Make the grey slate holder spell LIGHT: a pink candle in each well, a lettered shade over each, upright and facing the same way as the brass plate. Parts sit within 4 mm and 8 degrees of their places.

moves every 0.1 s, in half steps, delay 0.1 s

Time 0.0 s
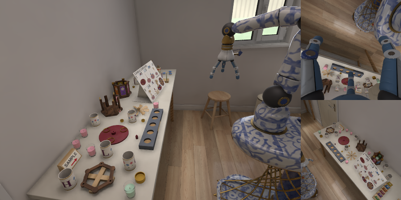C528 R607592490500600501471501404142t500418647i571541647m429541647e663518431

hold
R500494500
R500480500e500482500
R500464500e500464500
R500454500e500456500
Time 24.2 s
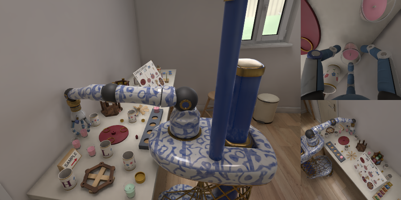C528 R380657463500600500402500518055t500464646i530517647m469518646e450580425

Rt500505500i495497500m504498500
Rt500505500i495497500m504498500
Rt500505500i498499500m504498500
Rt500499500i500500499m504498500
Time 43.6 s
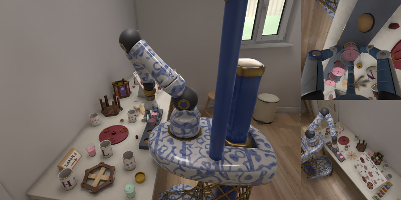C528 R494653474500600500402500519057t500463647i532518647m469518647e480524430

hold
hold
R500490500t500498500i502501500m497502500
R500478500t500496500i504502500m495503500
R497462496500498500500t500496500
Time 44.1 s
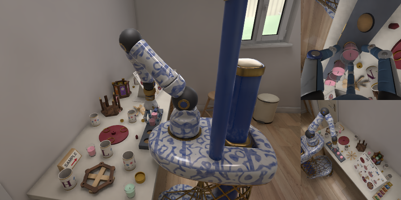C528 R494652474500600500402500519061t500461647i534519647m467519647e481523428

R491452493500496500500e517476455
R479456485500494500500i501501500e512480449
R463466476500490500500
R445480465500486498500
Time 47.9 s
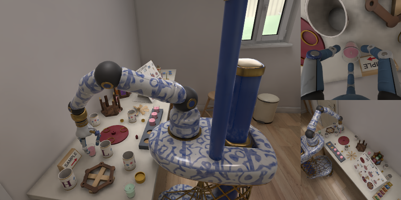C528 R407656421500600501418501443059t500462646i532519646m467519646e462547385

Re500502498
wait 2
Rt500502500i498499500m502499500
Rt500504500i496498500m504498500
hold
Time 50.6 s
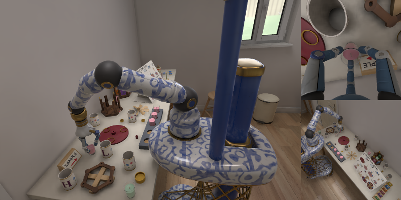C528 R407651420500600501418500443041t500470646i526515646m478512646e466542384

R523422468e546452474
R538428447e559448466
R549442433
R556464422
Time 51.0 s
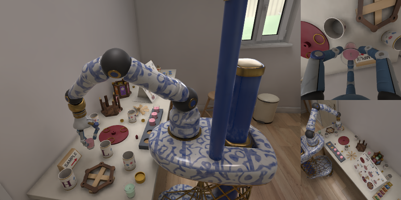C528 R413635411499600500417500444041t500470646i526515646m478512646e478530377

R559484417
R561494417
R558496421e557480464
R549496431
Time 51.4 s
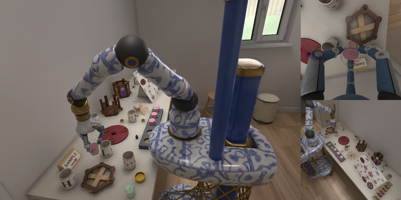C528 R426632393499600500417499444041t500470646i526515646m478512646e492523370

R539496443
R531498458
R523498470i490494496m510496496
R514498477
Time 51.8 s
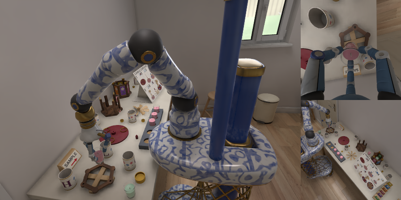C528 R434631382499600500417499444041t500470646i526515646m478512646e500521367

R510500486502500498500
R505500493
hold
hold
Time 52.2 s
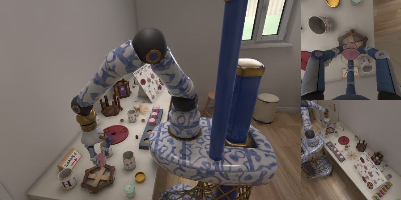C528 R436631379500600501417500444041t500470646i526515646m479512646e501521366

hold
B499498500
B498490500
R502498502 B496480500
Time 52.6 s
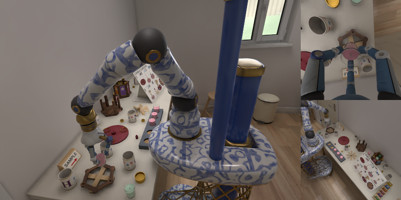C528 R436631380500600501417501444041t500470646i526515646m479512646e501521367

B494470501
B492462501
B490456501
B489452501
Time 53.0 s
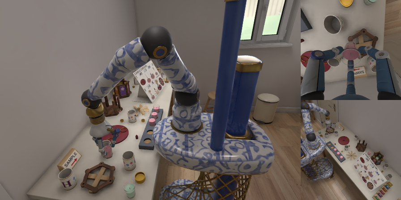C528 R443631395500600501417501443041t500470646i526515646m479512646e508521382

B489451501
B489451501
B490454500
B492459500
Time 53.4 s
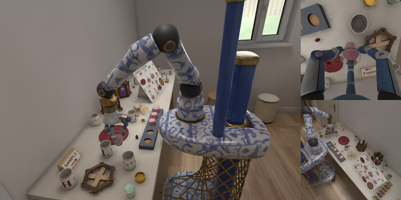C528 R451631415500600501418500443041t500470646i526515646m479512646e516521402

B493467501
B495477501
B497486500
B499493500
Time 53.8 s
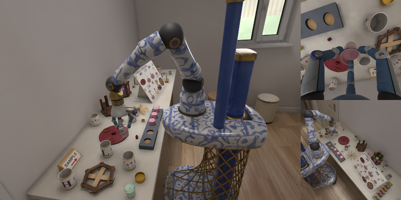C528 R456631426500600501418500443041t500470646i526515646m479512646e521521413

B501489500
B504477500
B506463500
B507452500
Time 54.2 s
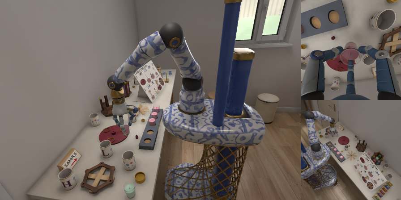C528 R456631435500600501418501443041t500470646i526515646m479512646e521521423

B508445501
B508442501
B508443500
B508447500
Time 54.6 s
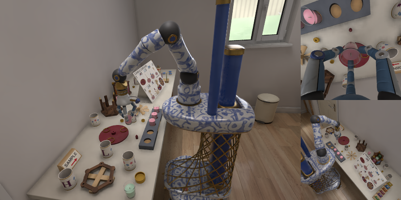C528 R457631460500600501418500443041t500470646i526515646m479512646e522521447

B507455500
B505466500
B503479500
hold
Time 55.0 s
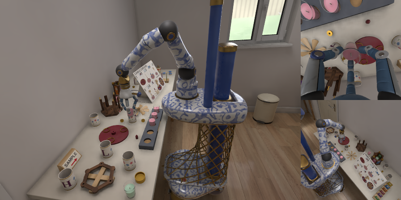C528 R457631476500600500418500443041t500470646i526515646m479512646e522521463

hold
hold
hold
hold
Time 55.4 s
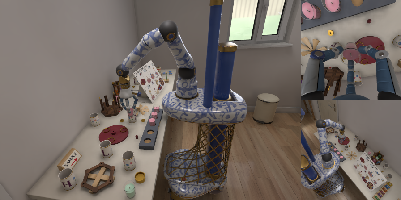C528 R457631476500600501418500443041t500470646i526515646m479512646e522521463

hold
R507500491
R515500481
R525498468
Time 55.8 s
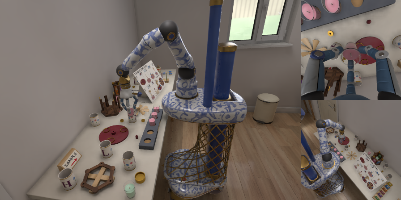C528 R459631474500600501418500443041t500470646i526515646m479512646e524520463

R535498454
R545500438
R555502426e549496478
R560502419
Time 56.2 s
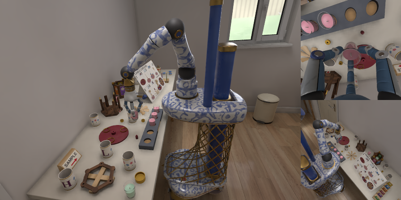C528 R468631460500600501418500443041t500470646i526515646m479512646e533519460

R563502415502500498500
R562502417
R557506424
R547516438
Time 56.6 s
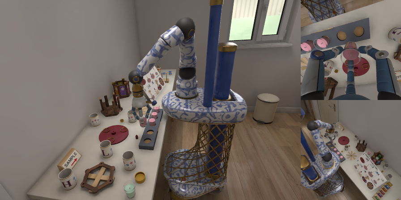C528 R481632442500600501418501443041t500470646i526515646m479512646e544519455

R535526452e521518476
R520532471
R510532486
R504524497
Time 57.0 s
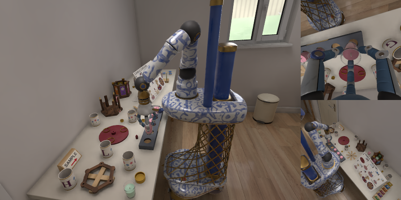C528 R486639435500600501418501443041t500470646i526515646m479512646e546523450

R502514500
R502506500
R500502500t500508498i490495497m510497497
hold
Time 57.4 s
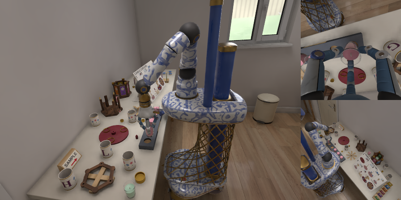C528 R487641434500600501418501443041t500470646i526515646m479512646e545524450

hold
hold
R496500501
R492506501
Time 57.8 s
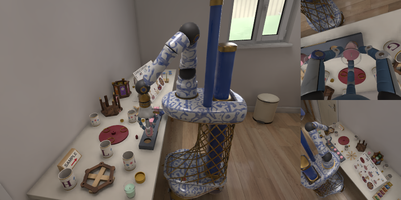C528 R486642435500600501418501443041t500470646i527516646m479513646e544524450

R484516501
R478524500
R482530499
R490530500
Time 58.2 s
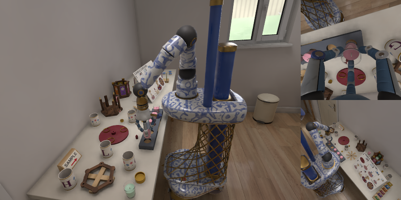C528 R482647435500600501418501443041t500470646i527516646m479513646e540528447

R496526501
R498522500
R500518500
R500514502i489494496m510495496
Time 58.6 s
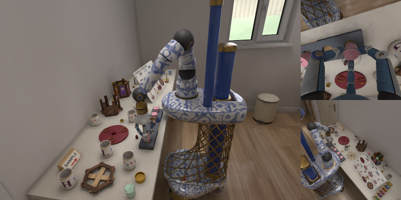C528 R482652435500600501418501443041t500470646i527515646m479513646e537531445

R500510500
R500506500
R500502500
hold
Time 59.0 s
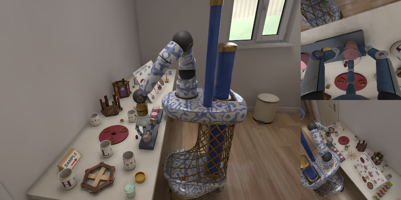C528 R482654435500600501418501443041t500470646i527516646m478513646e537532444

hold
Rt500504498i494497498m505498498
Rt500501500i500500501m501500500
Rt500499500i501500500m499501500
Rt500499500i501501500m499501500
Rt500498500i502501499m498501500
Rt500497500i502502500m498502500
Rt500493500i506503500m490505500
Rt500494500i504502500m491505500
Rt500497500
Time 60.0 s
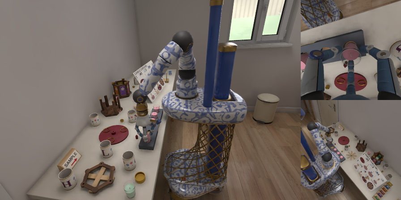C528 R482654435500600501418501443053t500464646i531518646m473516646e536532444

hold
hold
hold
R500488500t500496500i504503500m495503500e508496501
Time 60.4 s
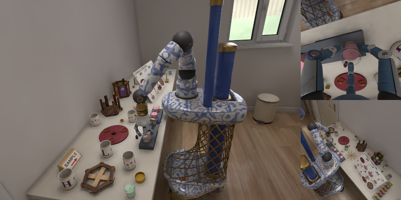C528 R482654435500600501418501443059t500462646i533519646m468519646e536532444

R500476502e513490504
R499460506t500496500m496502500e516480514
R494448513e516472522
R485450531500502500500e504472528
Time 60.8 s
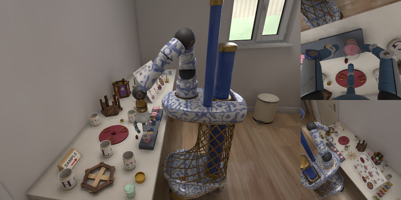C528 R481646436500600501418500443068t500458646i536521646m463521646e540527447

R476458551500504500500e493474530
R463470573500504500500e479478532
R457478586500504500500e467484532
R454482592500504500500
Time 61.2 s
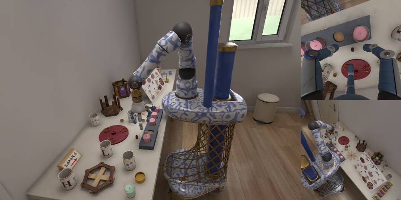C528 R474638451500600500416500446069t500458646i537521646m463521646e535522454

R453482595500504500500
R453482597500506500500
R453484597502506500500
R453484595502506502500e459502525
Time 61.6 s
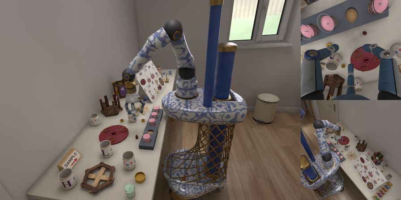C528 R464635472501600500414501449069t500458646i537521646m463521646e526520462

R453482597500506502500e457504525
R453482597
R452482595500504500500
R453484595500506500500
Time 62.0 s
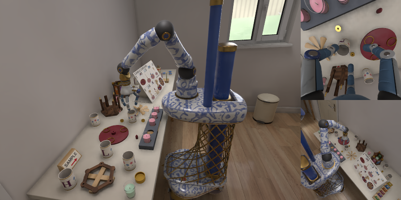C528 R454631494501600500412500452069t500458646i537521646m463521646e515521470

R454484594500506502500
R454482594500506502500e453518534
R453482599e449522535
R453486597502504502500
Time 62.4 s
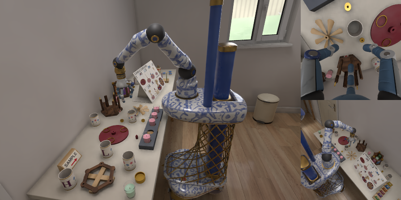C528 R444627515501600500411500455069t500458646i537521646m463521646e504525478

R453490595500506502500
R453492597500506502500
R453496599500506502500
R453498597500506502500
